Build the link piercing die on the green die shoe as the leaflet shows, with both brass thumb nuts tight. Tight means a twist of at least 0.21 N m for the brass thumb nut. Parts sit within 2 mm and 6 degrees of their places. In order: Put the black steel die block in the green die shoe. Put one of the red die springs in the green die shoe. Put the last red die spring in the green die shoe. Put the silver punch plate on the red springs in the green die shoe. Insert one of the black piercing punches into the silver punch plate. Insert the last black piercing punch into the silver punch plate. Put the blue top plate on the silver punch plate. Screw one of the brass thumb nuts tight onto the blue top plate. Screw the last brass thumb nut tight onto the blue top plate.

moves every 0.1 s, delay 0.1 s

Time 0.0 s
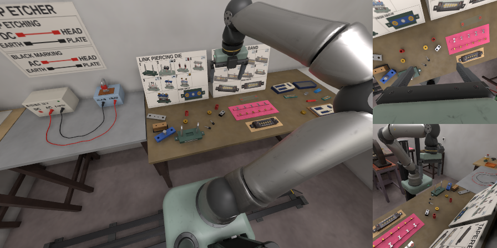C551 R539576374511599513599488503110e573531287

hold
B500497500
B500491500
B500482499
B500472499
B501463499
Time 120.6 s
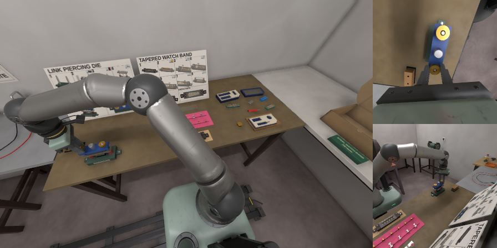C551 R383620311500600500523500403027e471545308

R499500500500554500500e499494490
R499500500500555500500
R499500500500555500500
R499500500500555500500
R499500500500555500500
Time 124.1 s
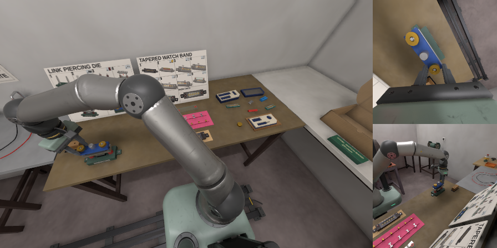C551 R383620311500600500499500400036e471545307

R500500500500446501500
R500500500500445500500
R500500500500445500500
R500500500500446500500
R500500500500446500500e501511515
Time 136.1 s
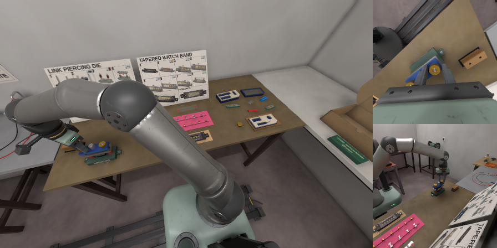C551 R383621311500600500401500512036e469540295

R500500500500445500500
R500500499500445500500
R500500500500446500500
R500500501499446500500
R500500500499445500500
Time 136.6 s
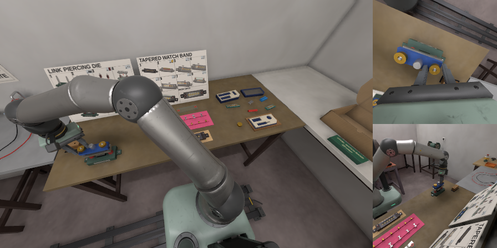C551 R383621311500600500440500420036e470543302

R500501500500445500500
R500500500500446500500e503507515
R500500500500446500500
R500500500500445500500
R500501499500445500500
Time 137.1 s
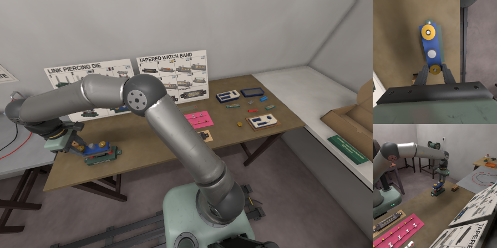C551 R382621311500600500539500408036e471546309

R500500501500446500500
R500500500500446500500
R500500499499445501500e502511515
R500500500499445500500
R500500501500446500500
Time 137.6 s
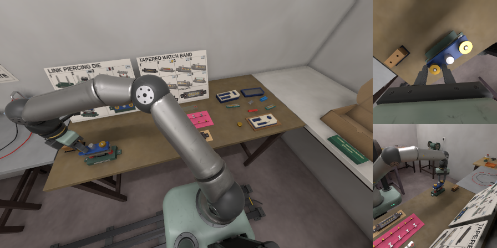C551 R383620311500600499599500488036e472551316

R500500499500446500500
R500500500500445501500e500512513
R500501500500449501500
R500501500500469500500
R500500500500489500500
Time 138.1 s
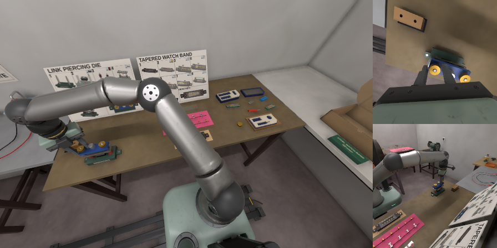C551 R383620311500600500572500569036e472556322

R500500500
R500500500500501500482
hold
hold
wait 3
R500500500500522500500
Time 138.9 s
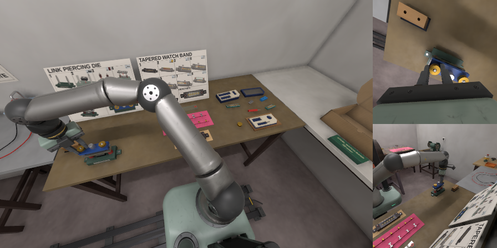C551 R383620311500600500571500570027e472556322

R500500500500545500500
R500500500500553500500e500490491
R500500500500553500500
R500500500500553500500
R500500500500553499500
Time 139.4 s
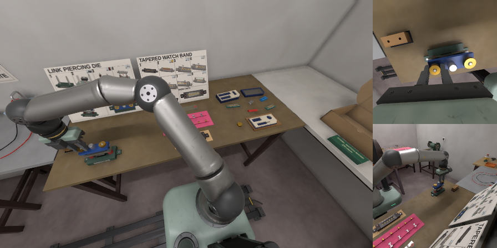C551 R383621311500600500600500494027e472551316

R500500500500553499500
R500500500500553499500
R500500500500553500500e498493489
R499500500500553500500
R499500500500553499500
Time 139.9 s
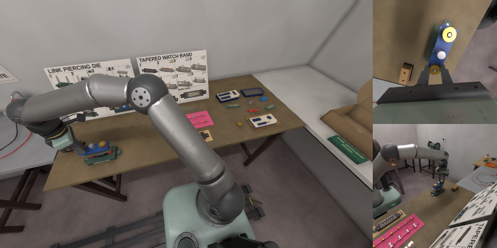C551 R383621311500600500547500412027e472546309

R499500500500553499500
R499500500500553500500
R499500500500553500500
R499500500500553500500
R499500500500553500500e499496490
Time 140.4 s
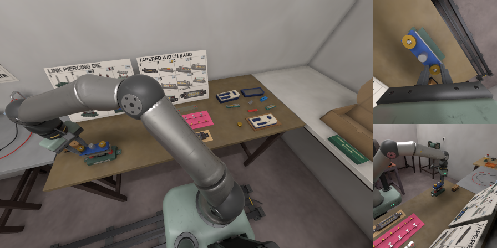C551 R383621311500600499442500419027e470543302

R499500500500554500500
R499500500501554500500
R500500500501553500500
R500500500500552500500
R500500500500548500500
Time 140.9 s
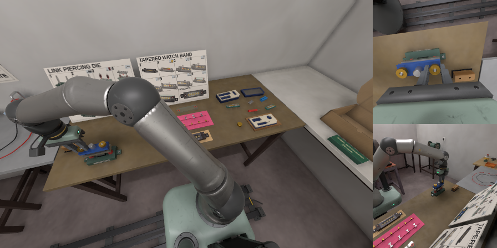C551 R383621311500600500400500497027e469540295

R500500500500543499500
R500500500500542499500
R500500500500542500500
R500500501500542500500e499499494
R500500500500541500500
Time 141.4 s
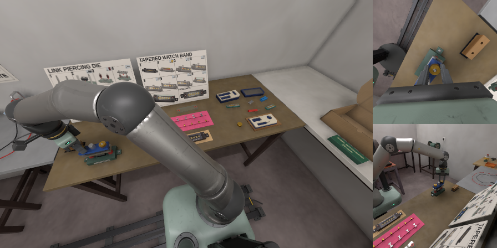C551 R383621311500600500430500571027e468539290

R500500500500541500500
R499500500500539500500
R500500500500525499500
hold
R500500500500502500500
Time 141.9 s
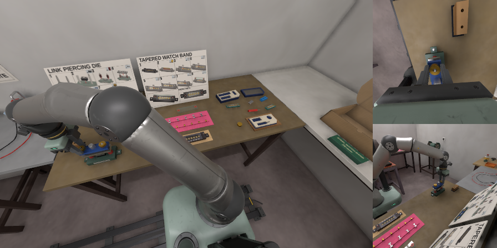C551 R383621311500600500482500598027e467539287

hold
hold
R500500500500500500514
R500500500500500500509
hold
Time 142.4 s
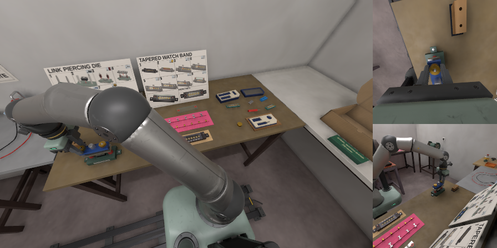C551 R383621311500600500483500599040e467539287

hold
R500494500
R500483500
R504474499501500502500
R510470497502500506500
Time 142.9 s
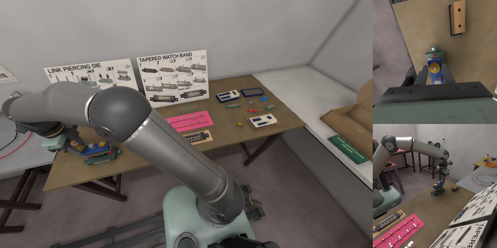C551 R383616311500600500483500599035e469537286

R517471494503500511500
R522477493505500515500
R526483492506500516500
R527487492505500516500
R526489492505500516500
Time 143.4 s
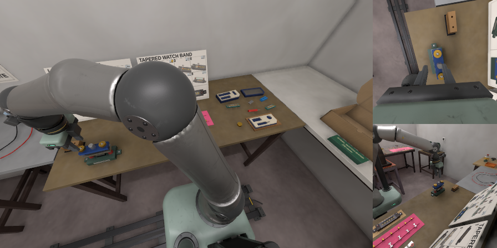C551 R394603307475597508484488598035e495521277

R524491492505500515500
R520492493504500512500
R515494496503500509500
R510496497502500506500
hold
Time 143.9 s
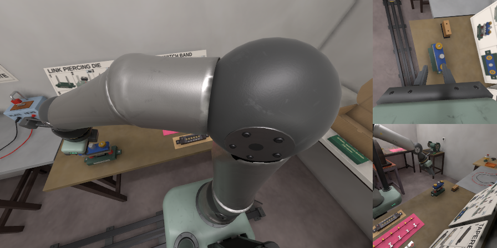C551 R405599304453587515489477597035e514516269

hold
hold
hold
hold
hold
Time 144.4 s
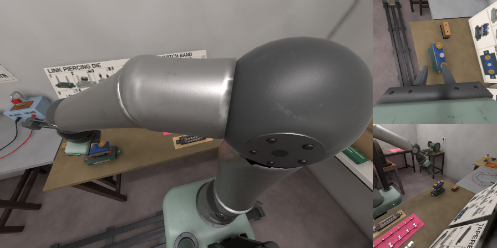C551 R405599303453587515489477597035e514516269

hold
hold
hold
hold
hold
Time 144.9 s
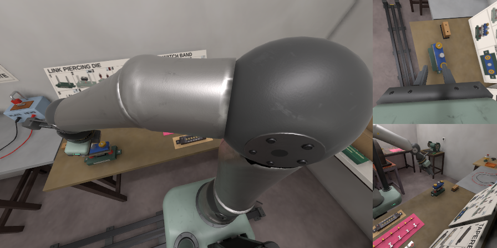C551 R405599303453587515489477597035e514516269

done
